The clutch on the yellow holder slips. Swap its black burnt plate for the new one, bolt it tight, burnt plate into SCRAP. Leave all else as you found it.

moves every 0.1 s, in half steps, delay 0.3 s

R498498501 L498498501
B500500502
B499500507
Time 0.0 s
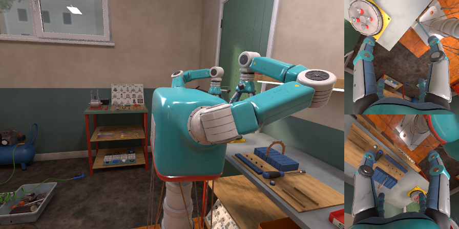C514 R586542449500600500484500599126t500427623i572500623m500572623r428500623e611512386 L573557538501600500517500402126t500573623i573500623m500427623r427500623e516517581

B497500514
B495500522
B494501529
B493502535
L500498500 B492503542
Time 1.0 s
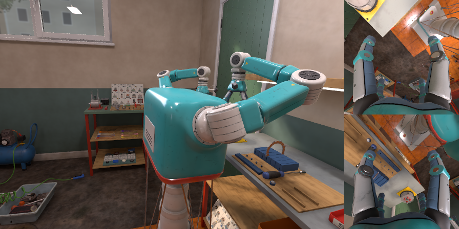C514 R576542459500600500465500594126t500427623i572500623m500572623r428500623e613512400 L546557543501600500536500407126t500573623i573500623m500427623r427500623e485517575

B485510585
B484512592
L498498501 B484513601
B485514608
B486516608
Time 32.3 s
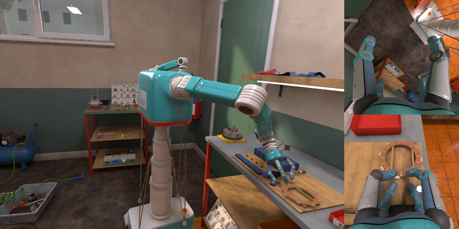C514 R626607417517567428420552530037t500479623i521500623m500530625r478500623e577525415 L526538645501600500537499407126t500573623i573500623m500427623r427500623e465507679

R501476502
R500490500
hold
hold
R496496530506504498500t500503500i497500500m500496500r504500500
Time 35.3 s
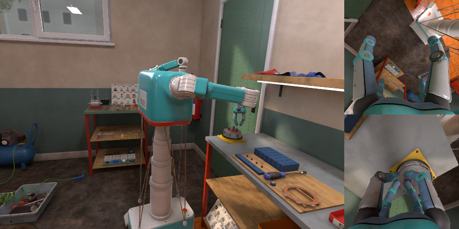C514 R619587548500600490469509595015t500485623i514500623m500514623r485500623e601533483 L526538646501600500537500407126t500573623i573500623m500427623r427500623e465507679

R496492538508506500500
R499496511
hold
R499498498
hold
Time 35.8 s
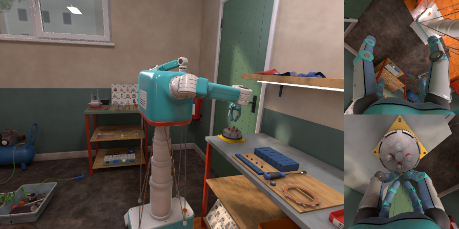C514 R618586564500600500477500597015t500485623i514500623m500514623r485500623e598533494 L526538646501600500537499407126t500573623i573500623m500427623r427500623e465507679

R498500499500502500500
R499510496500510500500
R502524491500520500500
R502532491500522500500
R502532493500520500500
R501528496500514500500
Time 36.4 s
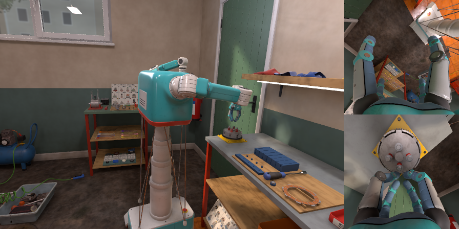C514 R618589563500600500484500599015t500485623i514500623m500514623r485500623e598535493 L526538646501600500537499407126t500573623i573500623m500427623r427500623e465507679

R499520496
R498510499500502500500
R498502499
hold
hold
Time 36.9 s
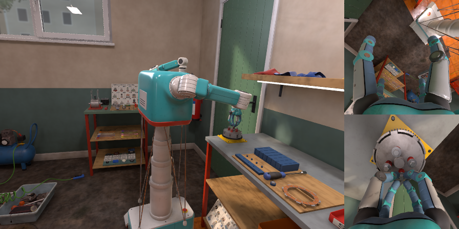C514 R618596562500600500495500600015t500485623i514500623m500514623r485500623e597539493 L526538646501600500537499407126t500573623i573500623m500427623r427500623e465507679

R500500500i499500500m500499500r501500500
R500504500499492498500t500509496i487500493m500487493r513500493
R498504499499454498500t500503500i497500500m500497500r503500500
R498500499500414500500t500504498i493500497m500494497r506500497
R499500498501396502500t500503498i493500496m500494497r506500497
R499502498500392500500t500505497i491500495m500492495r510500495
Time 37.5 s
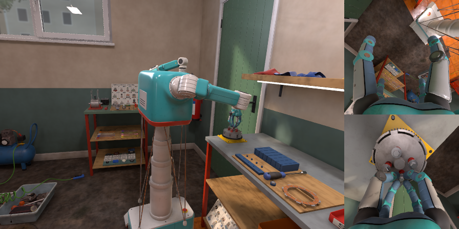C514 R618597562501600500480500598008t500489622i511500622m500510621r489500621e597539493 L525538646501600500537499407126t500573623i573500623m500427623r427500623e465507679

R499500498500390500500t500506497i490500495m500491495
R499500498500390500500t500507497i488500494m500489494r512500494
R502500499500390500500i487500494m500488494r513500494
R500500500500390500500t500508496i486500493m500487493r514500493
R500502500502390499500t500509495i485500491m500486492r515500491
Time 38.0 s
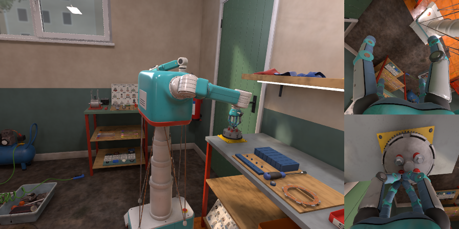C514 R618597562500600500406500535007t500489621i511500622m500510621r489500622e598536493 L525538645501600500537499407126t500573623i573500623m500427623r427500623e465507679

R500502500502390499500t500510494i484500490m500485490r516500490
R500502500500390500500i482500489m500483490r518500489
R500502500500390500500t500511493i481500488m500482488r519500488
R500502500502390499500t500512493i480500487m500481488r520500487
R498502501502390499500t500513492i479500486m500480486r521500486
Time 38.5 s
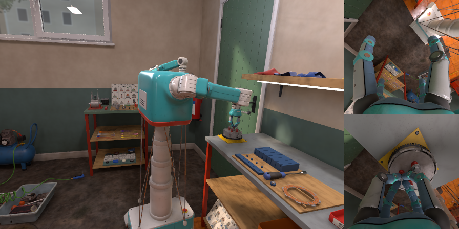C514 R618597561499600500416500445007t500490622i511500622m500510622r489500622e598534493 L525538645501600500537499407126t500573623i573500623m500427623r427500623e465507679

R498502501502390499500i478500485m500479486r522500485
R498502501500390500500t500514491i477500484m500478485r523500484
R498502501500390500500t500515491i476500483m500477484r524500483
R498502501502390499500t500516490i475500482m500476483r525500482
R498502501502392499500t500516489i474500481m500475481r526500481
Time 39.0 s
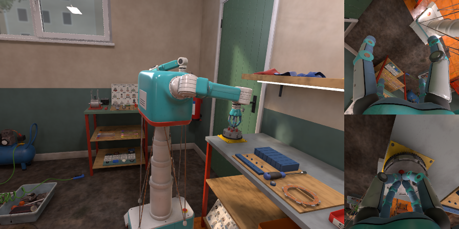C514 R618597561499600500504500400006t500490621i511500622m500510622r489500622e599533493 L525538645501600500537499407126t500573623i573500623m500427623r427500623e465507679

R498502501500390500500t500517489i473500480m500474481r527500480
R498502501500390500500t500518488i472500479m500473479r528500479
R498502501500390500500t500518487i471500477m500472478r529500477
R498502499501390502500t500519487m500471477
R498502499501390502500t500520486i469500475m500470476r531500475
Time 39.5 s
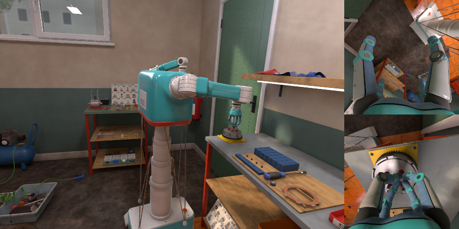C514 R619597562500600499592500462006t500490621i511500622m500510622r489500622e599531494 L525538646501600500537499407126t500573623i573500623m500427623r427500623e465507679

R498504499500390500500t500520485i469500474m500470474r531500474
R498504499500390500500t500521485i468500473m500469473r532500473
R498504499501390502500t500522484i467500472m500468472r533500472
R498504499501398502500t500522483i466500470m500467470r534500470
R498504499500436500500
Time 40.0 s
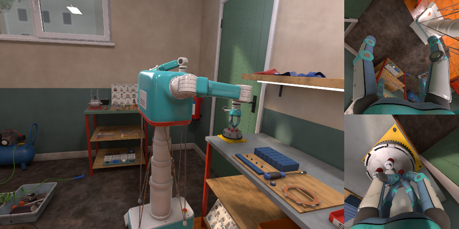C514 R618597562501600500580500560006t500490621i511500622m500510622r489500622e599530494 L525538645501600500537499407126t500573623i573500623m500427623r427500623e465507679

Rt500523482i465500468m500466468r535500468
R499504496498496501500t500524481i464500467m500465467r536500467
hold
hold
R499500496
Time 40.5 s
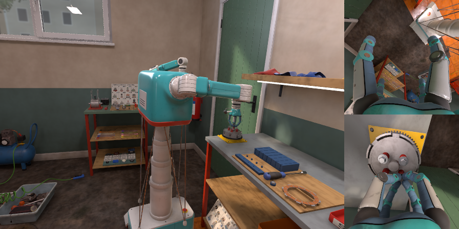C514 R618597562500600500542500591006t500490621i511500622m500510622r489500622e599530494 L525538645501600500537499407126t500573623i573500623m500427623r427500623e465507679

R499498496t500518488i471500477m500472477r529500477
R499496498t500504498i488500493m500489493r512500493
R499496498500508500500t500492504i502500500m500503500r498500500
R499498498500546500500t500491505i506500502m500508503r494500502
R499500498500586500500t500491504i507500502m500510504r493500502
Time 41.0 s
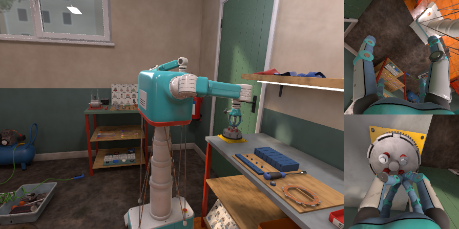C514 R618596562500600500542500591000t500494619i509500622m500507620r491500621e599529494 L526538646501600500537499407126t500573623i573500623m500427623r427500623e465507679

R498500499500606500500i507500502r494500502
R498496501500610500500t500499501i503500501m500502501r498500501
R498496501500608500500i500500501e498510501
R499498498500608500500t500501500i499500500r501500500
R499498498500608500500
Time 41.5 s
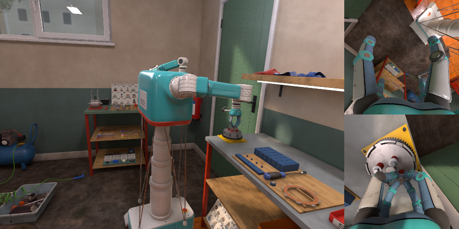C514 R618596562500600500593500537018t500484623i516500624m500516623r484500623e599530494 L526538646501600500537499407126t500573623i573500623m500427623r427500623e465507679

R499496498500608500500i499500499
R498496501500610500500
R498498501500610500500
R498498499500608500500
R498496499500608500500
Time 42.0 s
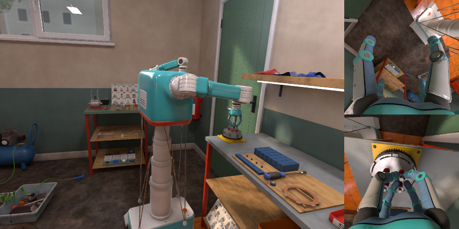C514 R618596562499600500579500439016t500485623i515500623m500515623r485500624e599532493 L526538646501600500537499407126t500573623i573500623m500427623r427500623e465507679

R499496498500610500500
R500498500499608498500
R500498500499608498500
R498498501500608500500
R498496499500610500500
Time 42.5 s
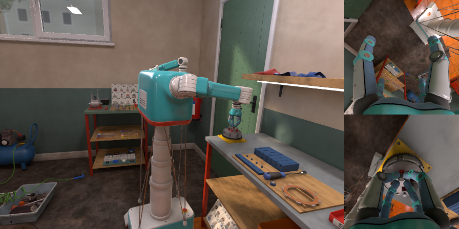C514 R619596562500600500488500401016t500485623i515500623m500515623r485500623e599532493 L526538646501600500537499407126t500573623i573500623m500427623r427500623e465507679

R498496499500610500500
R498498499500608500500
R498498501500608500500
R498498501500608500500
R498498501500610500500
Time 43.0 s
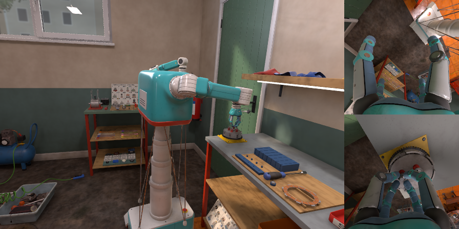C514 R618596561500600500408500460016t500485623i515500623m500515623r485500623e599534493 L526538646501600500537499407126t500573623i573500623m500427623r427500623e465507679

R498496499500608500500
R499496498500608500500
R500498500500608500500
R498498501500608500500
R498496501500608500500e496516501
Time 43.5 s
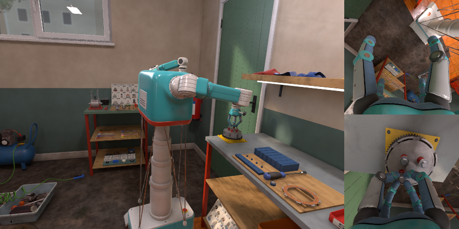C514 R618596561500600500419500558016t500485623i515500623m500515623r485500623e598535493 L526538646501600500537499407126t500573623i573500623m500427623r427500623e465507679

R498498499500602500500
R499498498500564500500
R500496500500522500500
hold
hold
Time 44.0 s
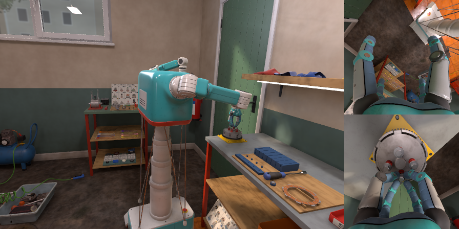C514 R618596562500600500495500600016t500485623i515500623m500515623r485500623e598538493 L526538646501600500537499407126t500573623i573500623m500427623r427500623e465507679

R499502498t500504500i496500500m500496500r504500500
R499504498500492500500t500508496i489500495m500488494r513500494
R498502499500454500500t500503500i497500500m500496500r504500500
R498500499500414500500t500505497i493500496m500493496r507500496
R498502499500394500500t500505497i493500496m500493496r507500496
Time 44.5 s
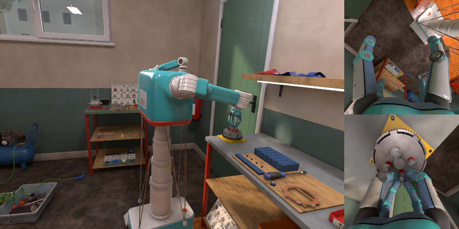C514 R618597562500600500493500600010t500488623i512500623m500512623r488500623e598538493 L526538645501600500537499407126t500573623i573500623m500427623r427500623e465507679

R498502499500390500500t500507497i490500495m500490495r510500495
R499502498500388500500t500507496i489500494m500489494r511500494
R499502498500390500500t500508496i488500494m500488494r512500494
R499502498500390500500t500509496i486500493m500486493r514500493
R499502498500390500500t500510495i485500492m500485492r515500492
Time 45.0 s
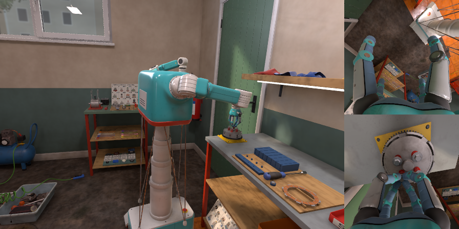C514 R618597562500600500416500553007t500490622i511500622m500510622r490500622e598536493 L525538645501600500537499407126t500573623i573500623m500427623r427500623e465507679

R499502498500390500500i484500491m500484491r516500491
R499502498499390498500t500511493i483500489m500483489r517500489
R500502500499390498500t500512493i482500489m500482489r518500489
R500502500500390500500
R500502500500390500500t500511493i483500489m500483489r517500489
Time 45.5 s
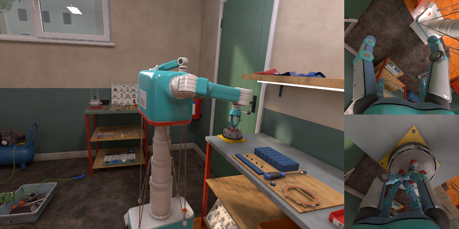C514 R618596562500600500411500455006t500490622i511500622m500510622r490500623e598534493 L525538646501600500537499407126t500573623i573500623m500427623r427500623e465507679

R500504500500390500500t500510494i484500490m500484490r516500490
R500504500500390500500i484500491m500485491r515500491
R500502500502392499500
R500504500502390499500m500484491
R500504500500390500500
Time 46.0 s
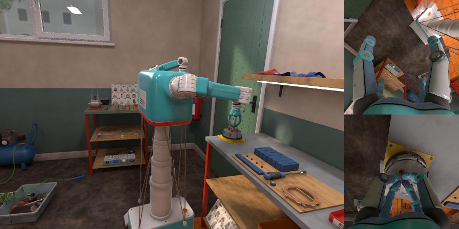C514 R618596562500600499494499400006t500490622i511500622m500510622r490500623e599532494 L525538645501600500537499407126t500573623i573500623m500427623r427500623e465507679

R500504500500390500500
R498504501500390500500
R498504501501390502500
R498504501501388502500t500509495i485500491m500485491
R498504499502390499500
